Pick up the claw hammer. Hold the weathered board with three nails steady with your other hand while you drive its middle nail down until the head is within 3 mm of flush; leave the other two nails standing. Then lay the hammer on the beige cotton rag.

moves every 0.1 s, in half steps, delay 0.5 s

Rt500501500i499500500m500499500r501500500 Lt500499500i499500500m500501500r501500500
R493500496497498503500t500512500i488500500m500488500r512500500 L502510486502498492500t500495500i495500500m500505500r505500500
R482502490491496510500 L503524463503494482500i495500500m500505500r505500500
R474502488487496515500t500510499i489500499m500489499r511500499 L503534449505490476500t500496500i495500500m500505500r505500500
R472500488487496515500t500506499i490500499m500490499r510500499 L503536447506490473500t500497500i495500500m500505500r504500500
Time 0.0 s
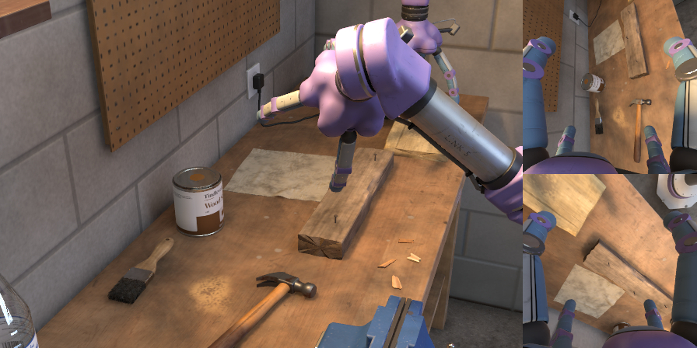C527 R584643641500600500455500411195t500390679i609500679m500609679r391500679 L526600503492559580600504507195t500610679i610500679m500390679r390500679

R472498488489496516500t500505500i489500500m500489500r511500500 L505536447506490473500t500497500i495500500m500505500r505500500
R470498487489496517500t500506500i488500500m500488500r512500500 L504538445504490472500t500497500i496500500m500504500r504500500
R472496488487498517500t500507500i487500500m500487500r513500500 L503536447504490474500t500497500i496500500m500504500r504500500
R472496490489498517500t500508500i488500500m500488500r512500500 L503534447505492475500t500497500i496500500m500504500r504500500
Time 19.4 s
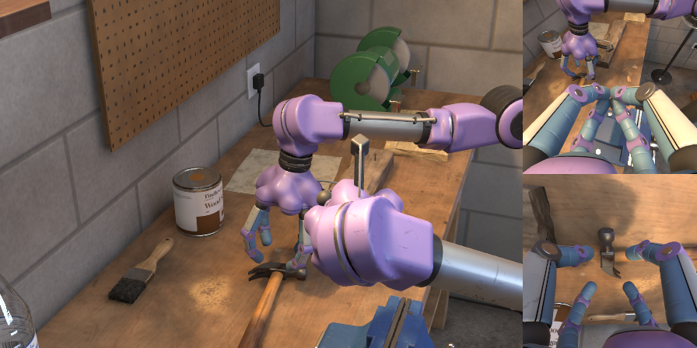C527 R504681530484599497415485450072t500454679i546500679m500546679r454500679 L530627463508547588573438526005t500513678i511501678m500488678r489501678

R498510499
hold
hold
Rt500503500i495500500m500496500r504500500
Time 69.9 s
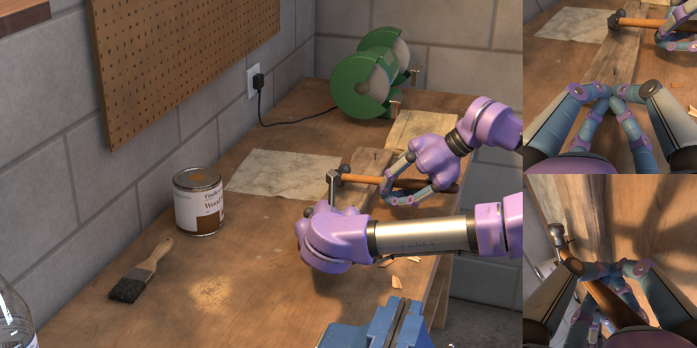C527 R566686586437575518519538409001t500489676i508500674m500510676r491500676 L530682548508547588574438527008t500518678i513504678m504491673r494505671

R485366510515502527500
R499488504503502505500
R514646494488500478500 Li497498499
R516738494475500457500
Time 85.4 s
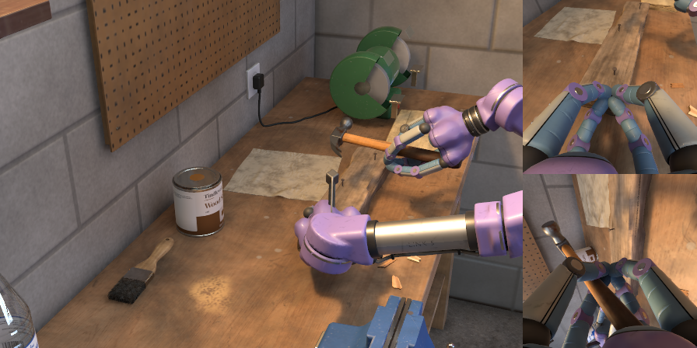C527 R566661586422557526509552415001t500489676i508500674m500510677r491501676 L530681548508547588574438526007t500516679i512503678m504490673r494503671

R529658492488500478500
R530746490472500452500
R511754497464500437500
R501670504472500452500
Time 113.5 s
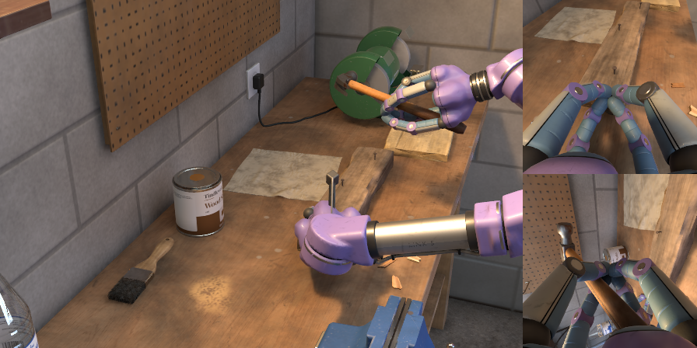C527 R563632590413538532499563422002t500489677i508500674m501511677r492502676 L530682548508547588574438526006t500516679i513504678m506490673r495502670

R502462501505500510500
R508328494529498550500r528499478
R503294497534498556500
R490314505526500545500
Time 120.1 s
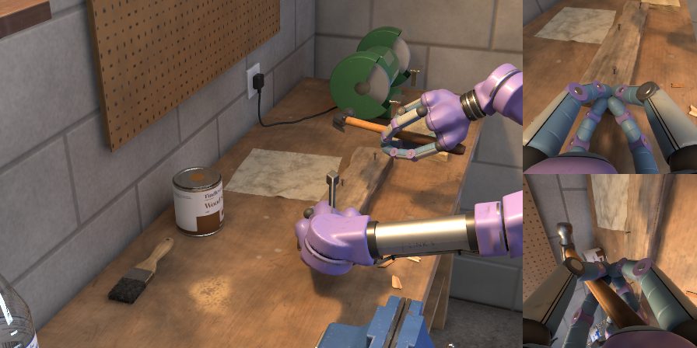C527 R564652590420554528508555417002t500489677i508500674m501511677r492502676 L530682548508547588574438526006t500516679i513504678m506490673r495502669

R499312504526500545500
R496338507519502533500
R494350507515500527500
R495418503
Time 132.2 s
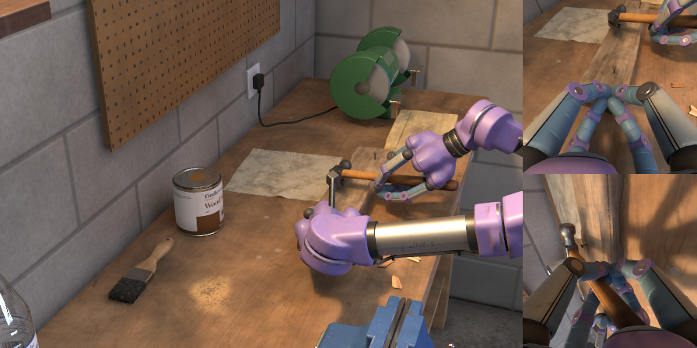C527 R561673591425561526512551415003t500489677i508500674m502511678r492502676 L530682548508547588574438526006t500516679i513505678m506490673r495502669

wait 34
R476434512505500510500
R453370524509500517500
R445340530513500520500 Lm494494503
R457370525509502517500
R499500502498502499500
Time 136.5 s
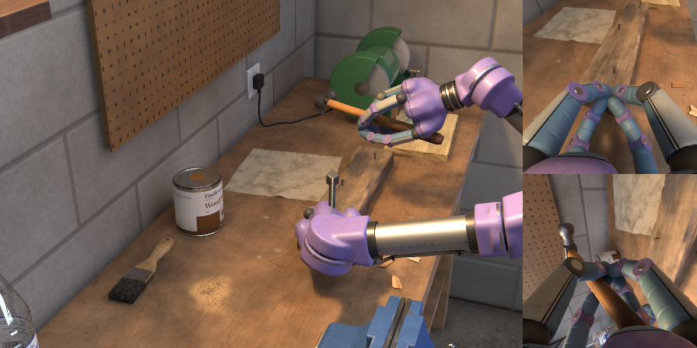C527 R551641597415544530503560420003t500489677i508500674m502511678r492502676 L530682548508547588574438526006t500516679i513505678m506490673r495502669

R486450511509500513500
R435290535530498553500i476501483r526498480
R431280536527498550500
R445328530519500533500
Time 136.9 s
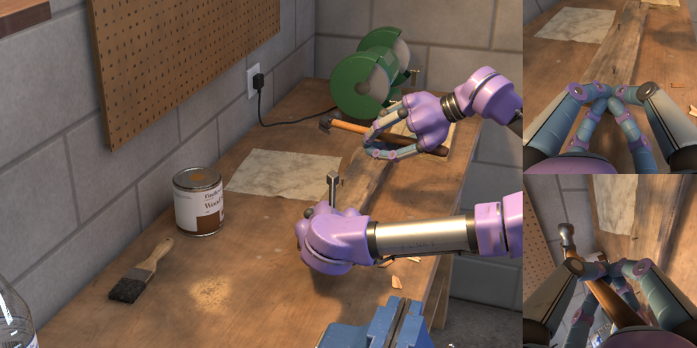C527 R558662593423558527510553416003t500489677i508500674m502511678r492502675 L530682548508547588574438526006t500516679i513504678m506490673r496502669

R450348527517502528500
R475418515
R522564490496500493500r527498480
R562686468483500472500 Li497499499
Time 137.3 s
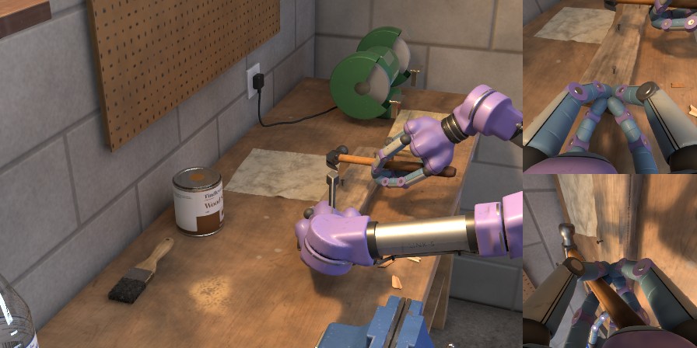C527 R561672592427564524514548413003t500489677i508500674m502511678r492503676 L530682548508547588574438526006t500516679i513504678m506490673r496502669

R583756458471500450500
R587774453463500435500
R530598484487500475500
R457358525520500537500
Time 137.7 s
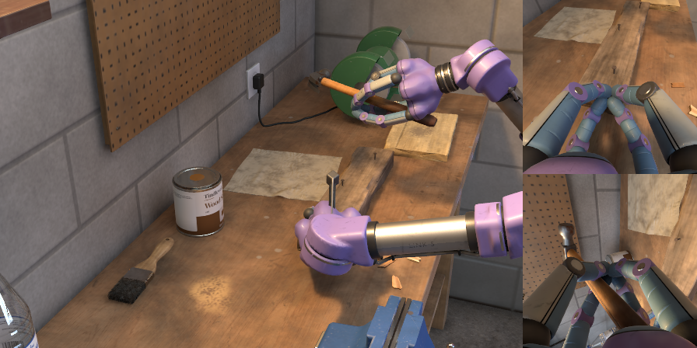C527 R549634598415542531501561421003t500489677i508500674m502511678r492502675 L530682548508547588574438526006t500516679i513504678m506490673r496502669

R428266539532498555500
R436296533525500543500i477500483m498469477
R448340528518500530500
R455358524515500525500
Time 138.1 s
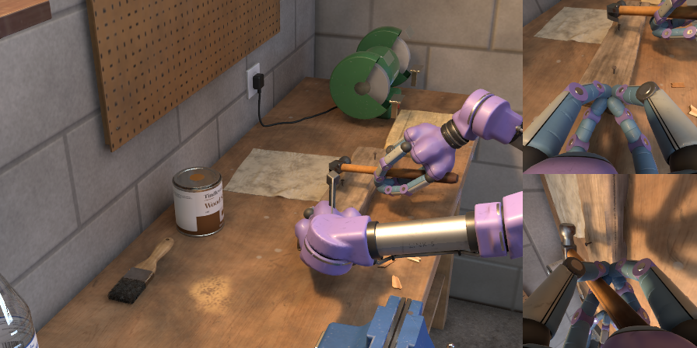C527 R565684590435573520519541411003t500489677i508500674m502511678r492502675 L530682548508547588574438526006t500516679i513504678m506490673r496502669

R494474505504500507500 Li497498498
R540622478490500485500
R572724463480502463500
R586770455468500440500
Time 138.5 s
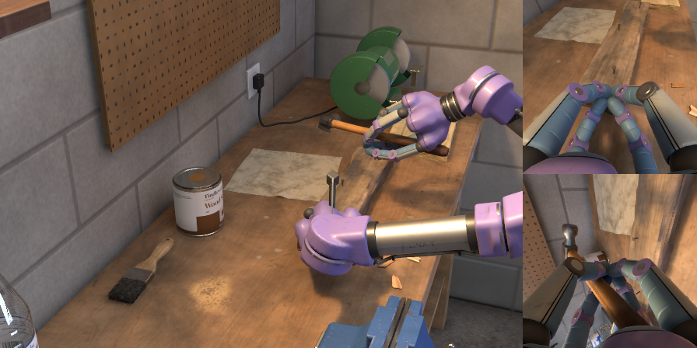C527 R556655595420554528508555417003t500489677i508500674m502511678r492502675 L530682548508547588574438526006t500516679i513504678m506490673r496502669

R572720463468500445500
R501500502500500500500
R440308532527500550500
R430274538529500550500 Lm493494504
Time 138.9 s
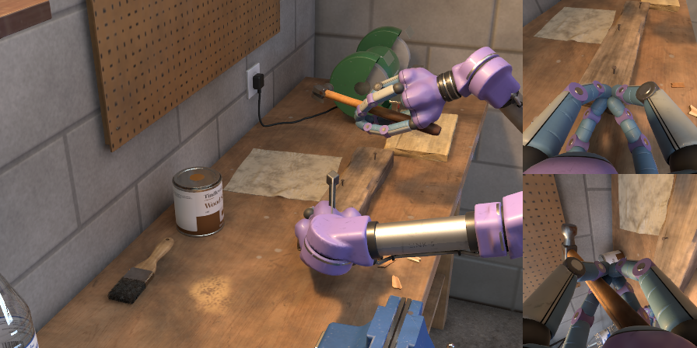C527 R553646596418548529505558419003t500489677i508500674m502511678r492502675 L530682548508547588574438526006t500516679i513504678m506490673r496502669

R443318531523500536500r526497480
R448346526518500530500
R467394519511500520500 Li498499499
R514532496499500498500
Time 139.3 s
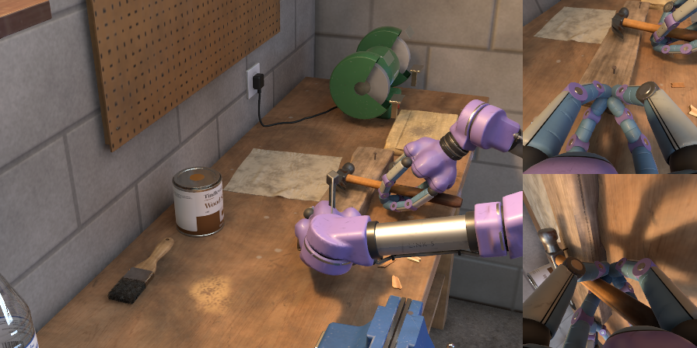C527 R564681590433571521517543412003t500489677i508500674m502511678r492502675 L530682548508547588574438526006t500516679i513504678m506490673r496502669

R554666472486500477500
R579746459474500455500i476501482r527498480
R589782451462500432500
R565654463478500460500
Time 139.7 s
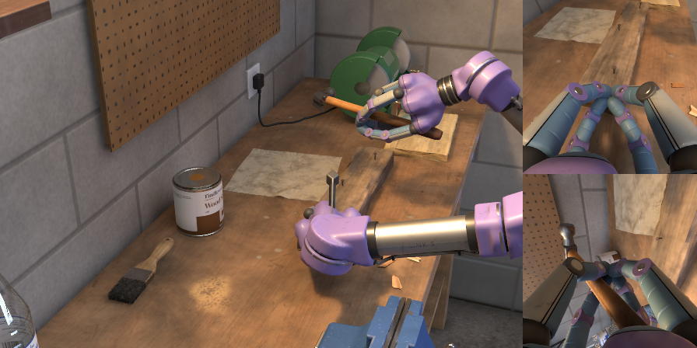C527 R550639597416545531503560420003t500489677i508500674m502511678r492502675 L530682548508547588574438526006t500516679i513504678m506490673r496502669

R518426489513500520500
R490304505528500552500
R489358507520500537500
R496454505
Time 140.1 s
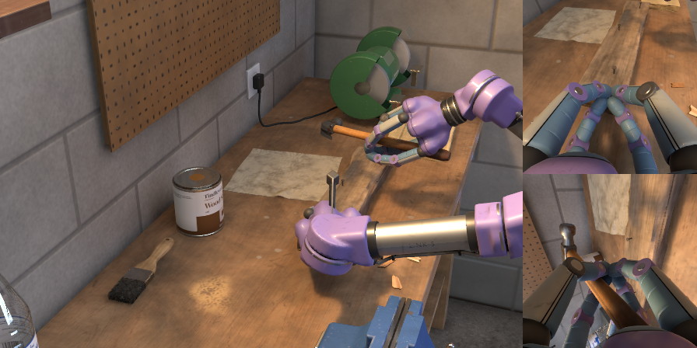C527 R559665593425560526512551415003t500489677i508500674m502511678r492502675 L530682548508547588574438526006t500516679i513504678m506490673r495502669

R497496503503500503500
hold
hold
R500500500
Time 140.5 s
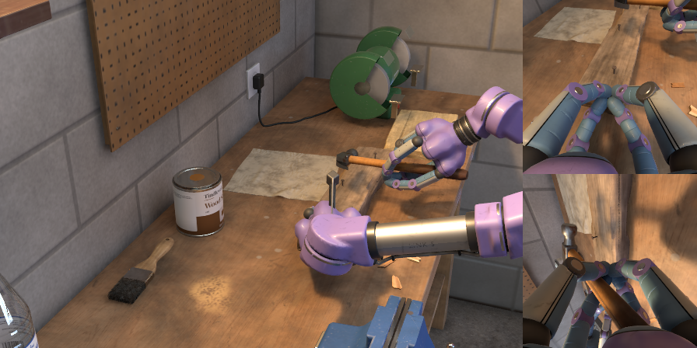C527 R566665589424560526511551415003t500489677i508500674m502511678r492502675 L530682548508547588574438526006t500516679i513504678m506490673r495502669

hold
hold
hold
hold
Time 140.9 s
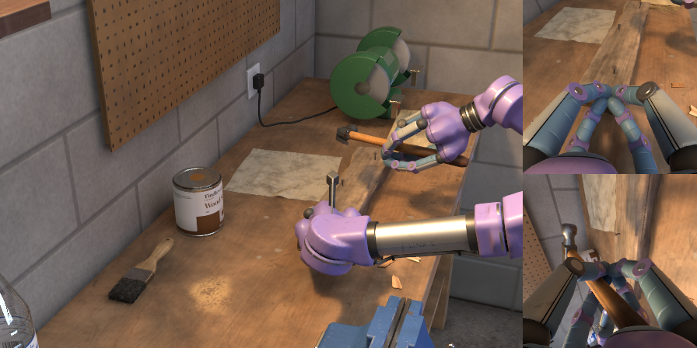C527 R565660590421555528509554417003t500489677i508500674m502511678r492502675 L530682548508547588574438526006t500516679i513504678m506490673r495502669

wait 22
R465440519507500512500
R431384536512500522500
R417358546515500525500
R430384538511500520500
R485508510500500500500
R542646479489500480500
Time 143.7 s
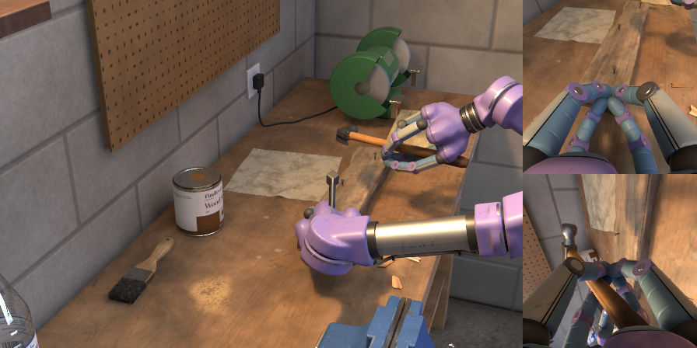C527 R565660589421555528509554417003t500489677i508500674m502511678r492502675 L530682548508547588574438526006t500516679i513504678m506490673r495502669

R576736462476500460500
R587774453464500437500
R559684470472500452500
R485452508509500513500
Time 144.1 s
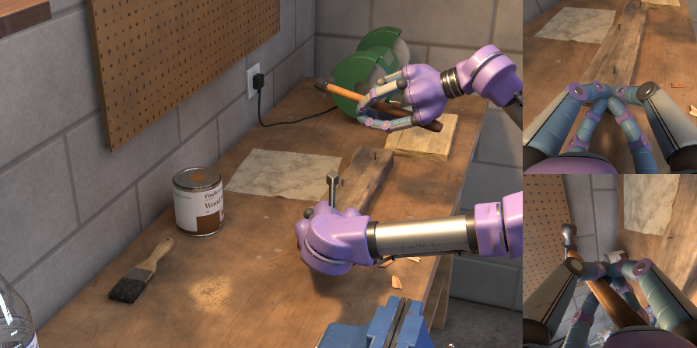C527 R550634597415542531501561421003t500489677i508500674m502511678r492502675 L530682548508547588574438526006t500516679i513504678m506490673r495502669

R435294535530500553500
R431282536527500550500
R447328530519500533500
R450348527517500528500
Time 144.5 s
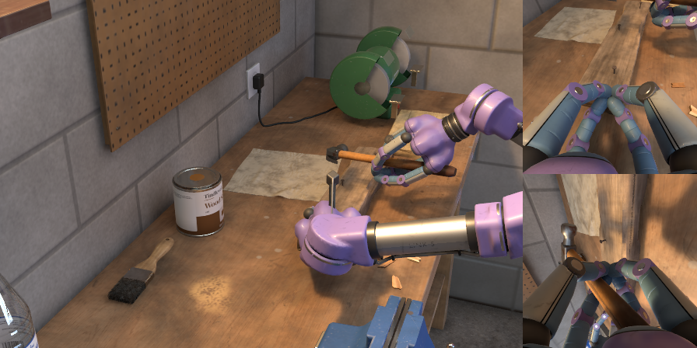C527 R563679590431569522517544412003t500489677i508500674m502511678r492502675 L530682548508547588574438526006t500516679i513504678m506490673r495502669

R475420513510500515500
R524570488496500493500r527497480
R564696467484500470500
R584764456470502447500
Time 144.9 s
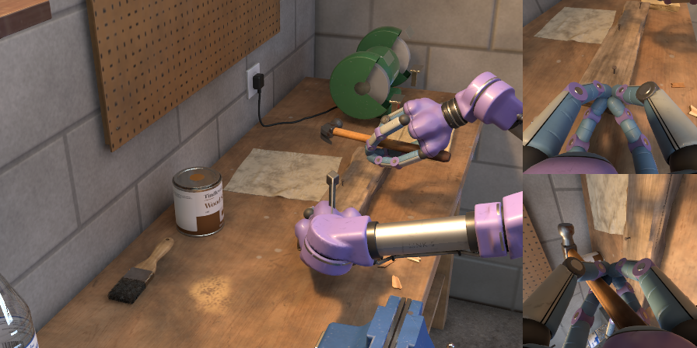C527 R557659594421555527509554416003t500489677i508500674m502511678r492502675 L530682548508547588574438526006t500516679i513504678m506490673r495502669

R585764454463502435500
R525574487489500480500
R452344528524498540500
R428268539530498555500
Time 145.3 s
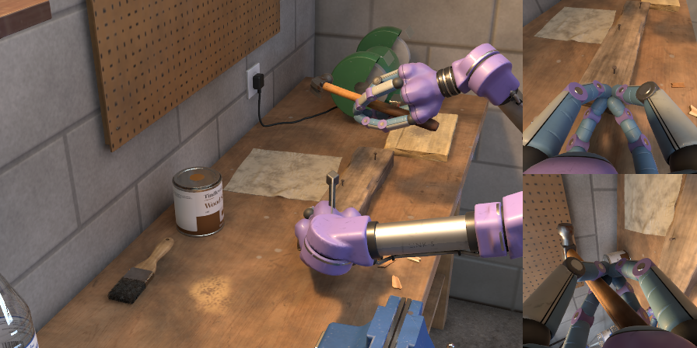C527 R552642597416546530504560420003t500489677i508500674m502511678r492502675 L530682548508547588574438526006t500516679i513504678m506490673r495502669

R438302532523500542500i477500483
R448342526518500530500
R456366522513500525500
R499492504503500505500
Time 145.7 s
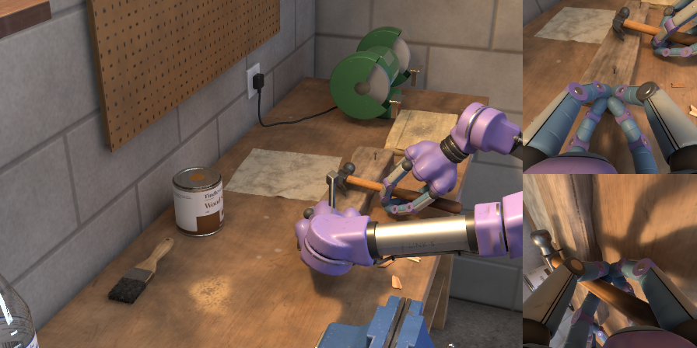C527 R565685589435573521518542411003t500489677i508500674m502511678r492502675 L530682548508547588574438526006t500516679i513504678m506490673r495502669

R549642477489500480500
R578740461477502458500
R589778453464502437500
R560686468472500452500
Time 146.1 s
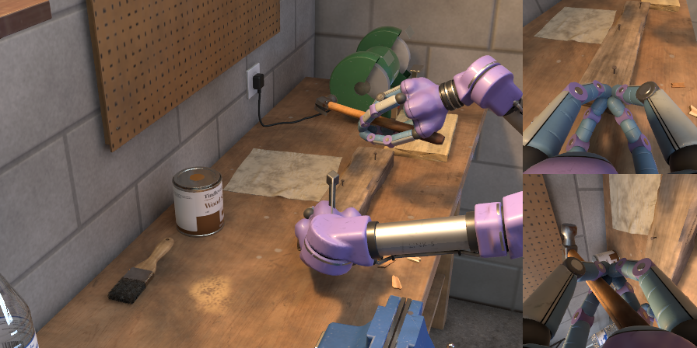C527 R551642597416546530504559420003t500489677i508500674m502511678r492502675 L530682548508547588574438526006t500516679i513504678m506490673r495502669

R485450508507498512500
R433292535530498553500r526499481
R431280536527500550500r526497481
R447328530519500533500
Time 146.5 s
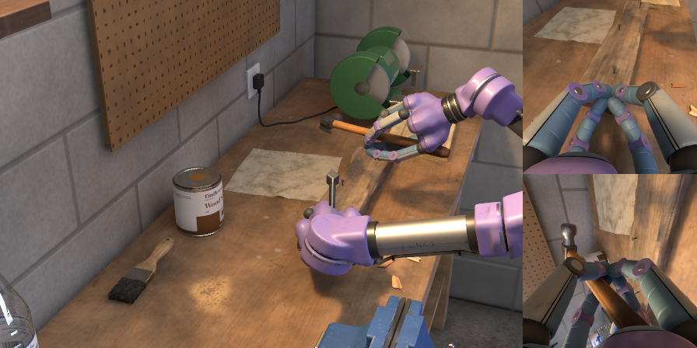C527 R558663593423558527510553416003t500489677i508499674m502511678r492502675 L530682548508547588574438526006t500516679i513504678m506490673r495502669

R450348527517500528500 Li498499498
R475420513
R524570488496502493500 Li498499499
R564696467482502470500
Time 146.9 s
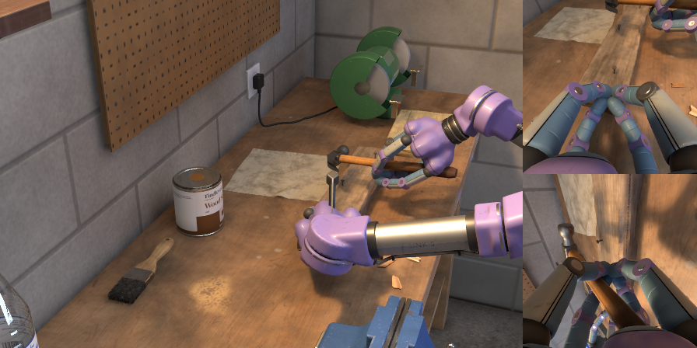C527 R559665593424559526511552415003t500489677i508499674m502511678r492503675 L530682548508547588574438526006t500516679i513504678m506490673r495502669

R584764456470500447500
R587766453463500435500
R552590472487500475500
R506368495521498535500
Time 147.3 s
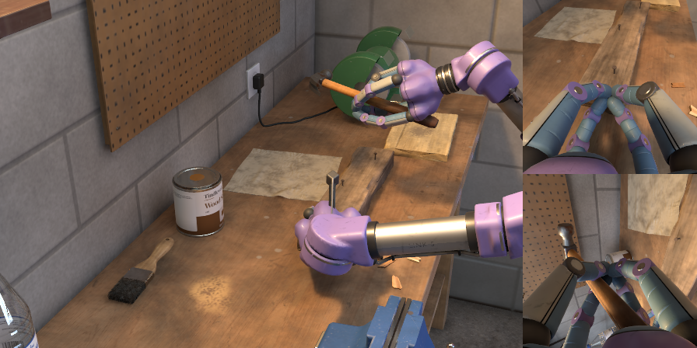C527 R549635598415542531501561421003t500489677i508499674m502511678r492502675 L530682548508547588574438526006t500516679i513504678m506490673r496502669

R488306507529498550500
R492386506518500530500
R497472503
Lr489497507
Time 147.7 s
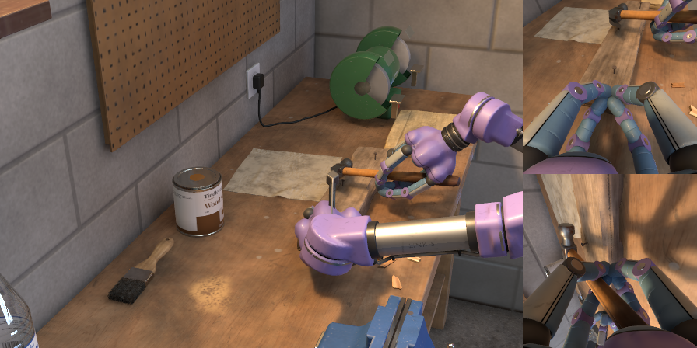C527 R566685589435574520519541411003t500489677i508499674m502511678r492502675 L530682548508547588574438526006t500516679i513504678m506490673r495502669

hold
hold
hold
hold
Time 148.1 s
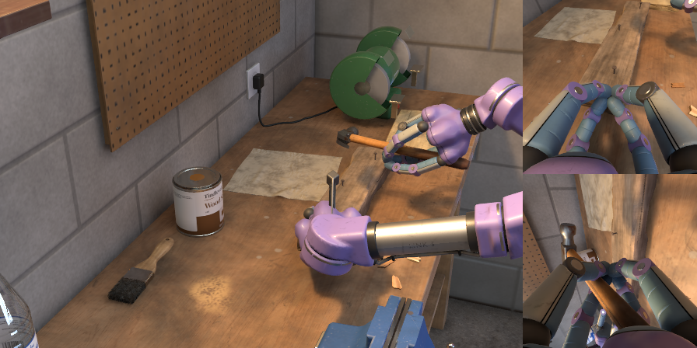C527 R566660589421555527509555417003t500489677i508499674m502511678r492502675 L530682548508547588574438526006t500516679i513504678m506490673r496502669

hold
hold
hold
hold
hold
hold
hold
hold
hold
Rr526498481
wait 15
R465440521507500512500r526499481
R430382540510500522500
R415354546513500525500r526497481
R430384540513500520500 Li497499499
R485508510500500500500
R543646481487500480500
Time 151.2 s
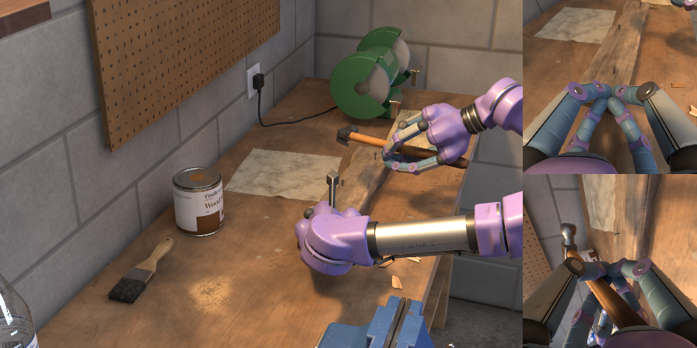C527 R565660589421555528509555417003t500489677i508499674m502511678r492502675 L530682548508547588574438526006t500516679i513504678m506490673r496502669

R576736460477500458500r526498481
R589778451464500437500
R560688468472500452500
R486452511509500513500
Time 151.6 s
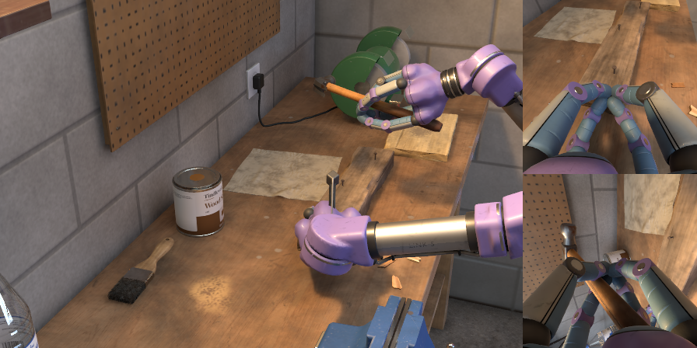C527 R551637597415543531502561421003t500489677i508499674m502511678r492502675 L530682548508547588574438526006t500516679i513504678m506490673r496502669

R435290535530500553500
R432280534527500550500
R445328530519500533500
R450348529517500528500
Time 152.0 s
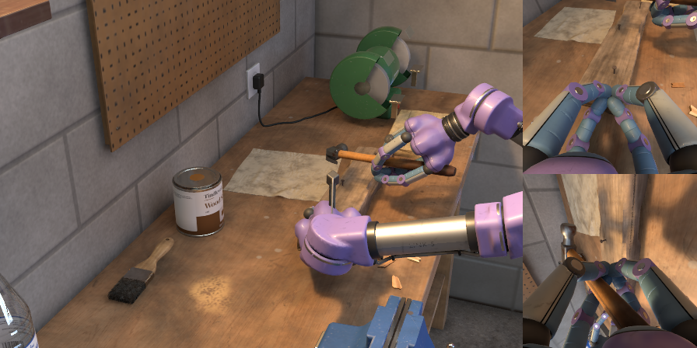C527 R563679590431569522517544412003t500489677i508499674m502511678r492502675 L530682548508547588574438526006t500516679i513504678m506490673r496502670

R475418513509500517500r526497480 Li497498498
R522566488496500493500
R562686468485500473500 Lr488497507
R583754458471500450500
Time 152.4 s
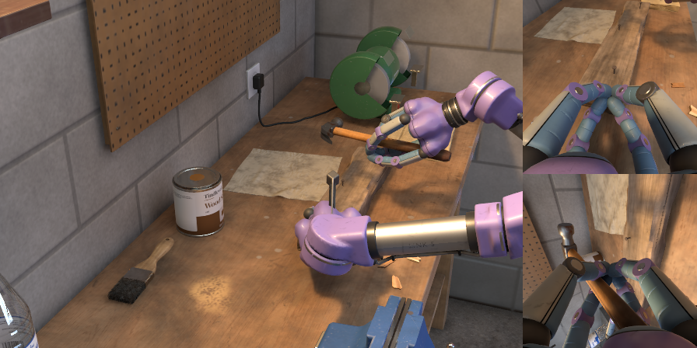C527 R557659594421555527509554416003t500489677i508499674m502511678r492503675 L530682548508547588574438526006t500516679i513504678m506490673r496502670

R587772453462500432500r527497480 Li497499499
R530600484485500475500i476501482
R457360525522500538500
R428268539534500556500
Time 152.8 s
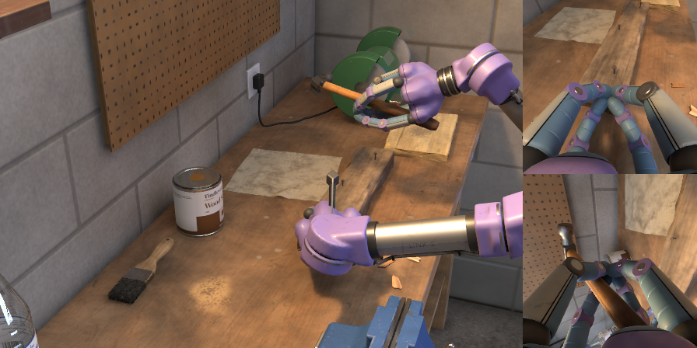C527 R551641597416546530504559420003t500489677i508499674m502511678r492502675 L530682548508547588574438526006t500516679i513504678m506490673r496502670

R436296533525500543500
R448340528516500530500
R455358526515500527500
R493474504504500507500
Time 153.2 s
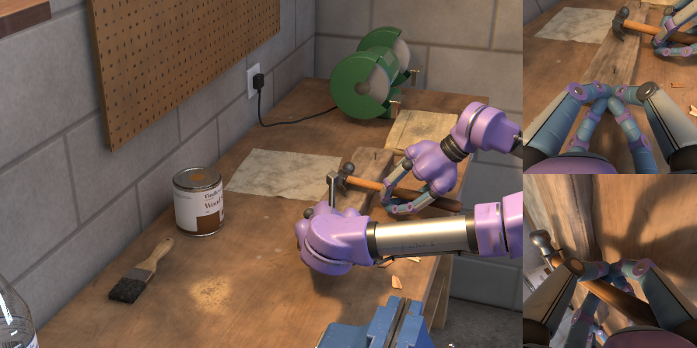C527 R566686589435573520519541411003t500489677i508499674m502511678r493502675 L530682548508547588574438526006t500516679i513504678m506490673r495502670

R542620479491500483500
R573722463480500463500
R586770455467500442500
R570722460468500445500
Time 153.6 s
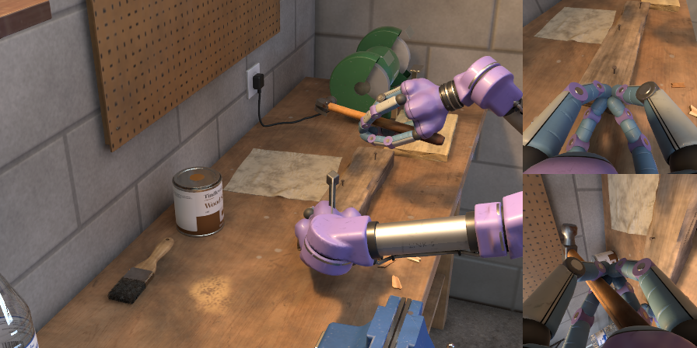C527 R552642597417546530504559419003t500489677i508499674m502511678r492502675 L530682548508547588574438526006t500516679i513504678m506490673r495502670

R501500498500500500500
R440308532528500548500i477501483r526498481
R430274538529500550500
R443318531522500538500
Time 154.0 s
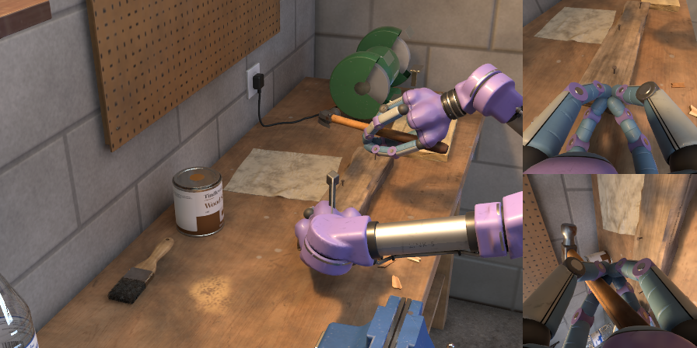C527 R558660594422556527510554416003t500489677i508499674m502511678r492502675 L530682548508547588574438526006t500516679i513504678m506490673r495502670

R450346527516500530500
R465394519511500520500
R512532495499500498500
R556666473488500478500
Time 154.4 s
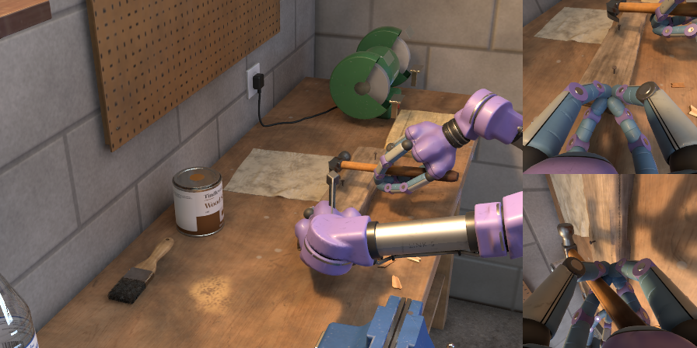C527 R560667592425561525512550414003t500489677i508500674m502512678r492503675 L530682548508547588574438526006t500516679i513504678m506490673r495502670

R581746459474500455500
R589782451462500432500
R565654463477500458500
R518426489511500520500
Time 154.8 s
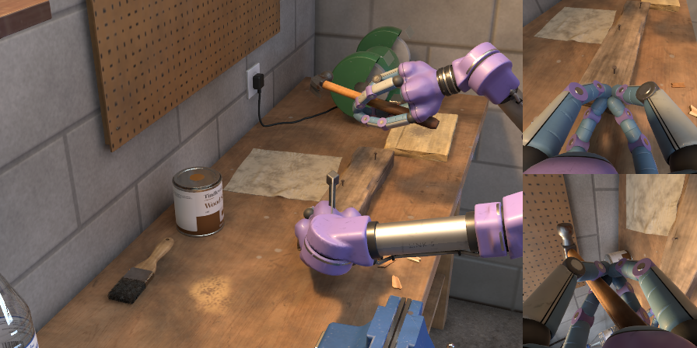C527 R549634598415542531501561421003t500489677i508500674m502511678r492503675 L530682548508547588574438526006t500516679i513504678m506490673r495502670

R491304503530500553500 Lm494493504r488497507
R489358507522500538500
R496452505
hold
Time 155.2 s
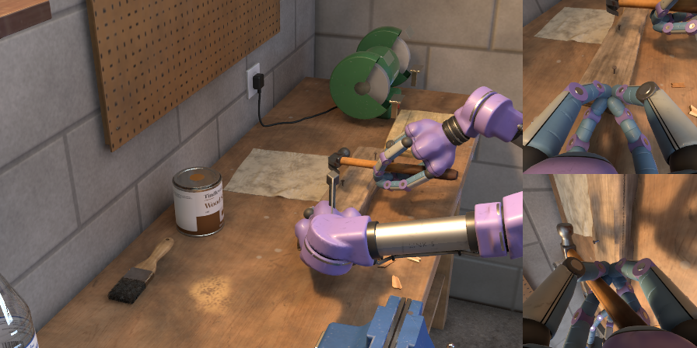C527 R565682590433572521518542411003t500489677i508500674m502511678r492502675 L530682548508547588574438526006t500516679i513504678m506490673r495502670

hold
hold
hold
hold
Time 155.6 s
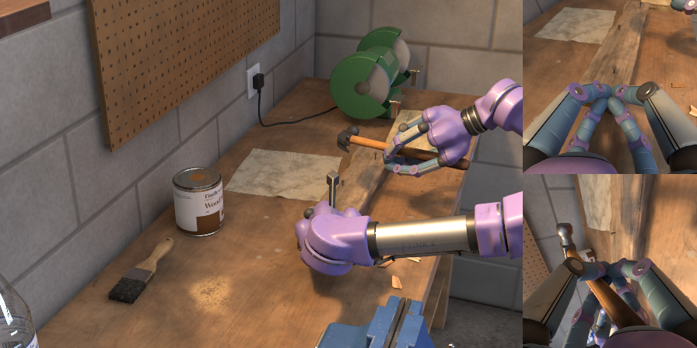C527 R566660589421555527509554416003t500489677i508500674m502511678r492503675 L530682548508546588574438526006t500516679i513504678m506490673r496502669

hold
hold
hold
hold
hold
hold
Rr526496480
hold
hold
hold
Rr527496480
Lr488498507
hold
hold
hold
hold
hold
Li497498498
hold
hold
hold
hold
hold
Li497499499
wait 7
Rr527495480
R493484504503500505500
R463436520509500513500
R430386538513500520500
R417360546513500525500
R434392539511500520500
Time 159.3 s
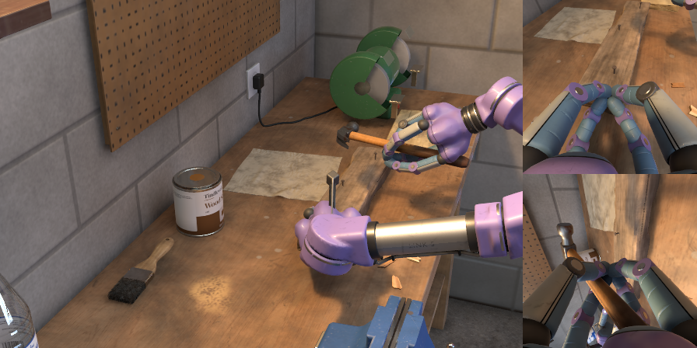C527 R566660589421555527509554417003t500489677i508500674m502511678r492503675 L530682548508547588574438526006t500516679i513504678m506490673r496502669

R491524508500500500500
R547658476488500478500
R579742459476500455500i476501483
R589782451463500435500
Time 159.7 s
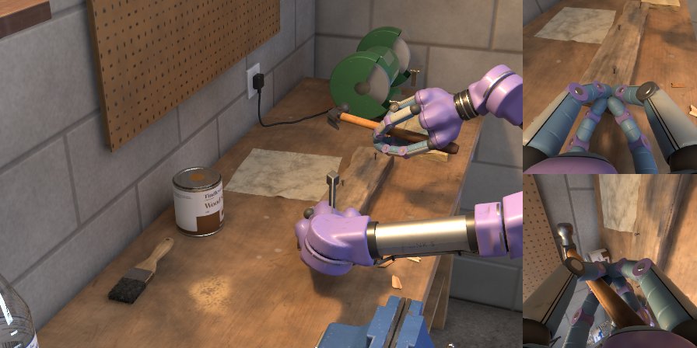C527 R558647593417548530505558419003t500489677i508500674m502511678r492502675 L530682548508547588574438526006t500516679i513504678m506490673r496502669

R554668472
R479424515511500520500
R425262540533500558500r526498481
R414230543533500558500i477500483
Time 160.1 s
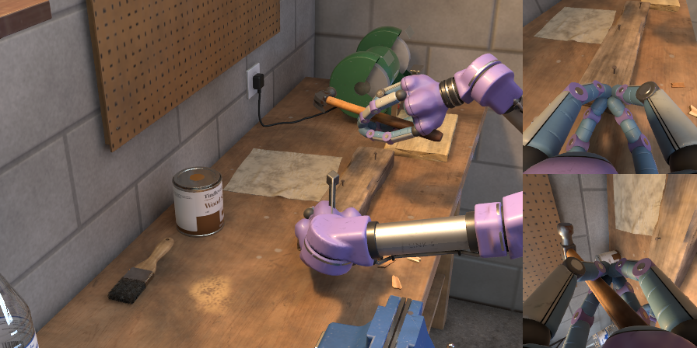C527 R552644596417546530504559420003t500489677i508499674m502511678r492502675 L530682548508547588574438526006t500516679i513504678m506490673r496502669

R431288536524500540500
R487454509505502510500
R546632478491502481500
R581744459476500455500r526498481
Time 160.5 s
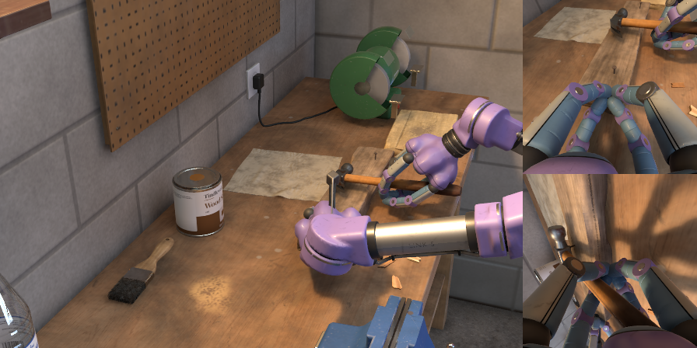C527 R563678591430568522516546412003t500489677i507500674m502512678r492503675 L530682548508547588574438526006t500516679i513504678m506490673r496502669

R589784451461500434500
R552668472475500457500
R478426512513500520500
R425264540533500558500
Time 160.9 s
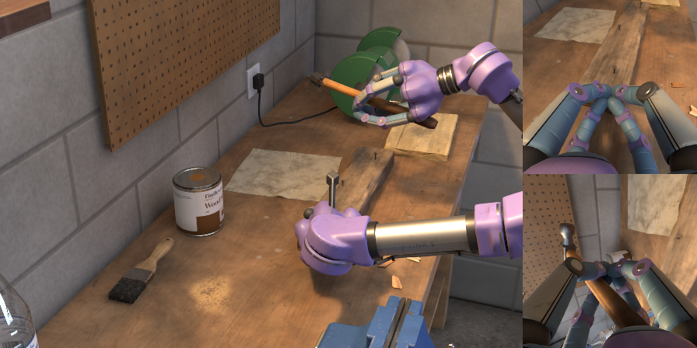C527 R549635598414542531501561421003t500488677i507499674m502511678r492502675 L530682548508547588574438526006t500516679i513504678m506490673r496502669

R414230545531500557500r526496481
R432286538524500540500
R487454509507500511500
R545632476491500483500
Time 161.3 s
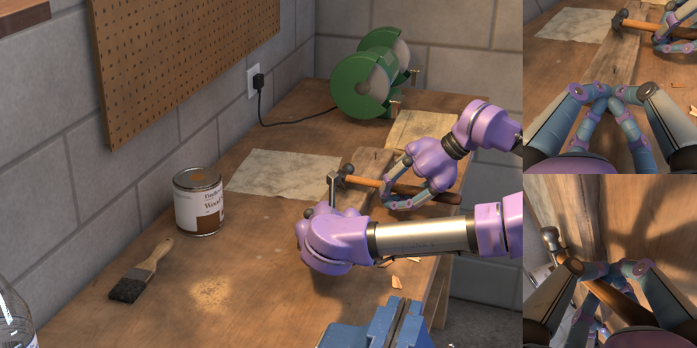C527 R566686589436574520519540410003t500489677i507499674m502511678r492502675 L530682548508547588574438526006t500516679i513504678m506490673r496502669

R579744459475500457500
R591784452461500434500
R554666472475500457500
R477426514513500520500
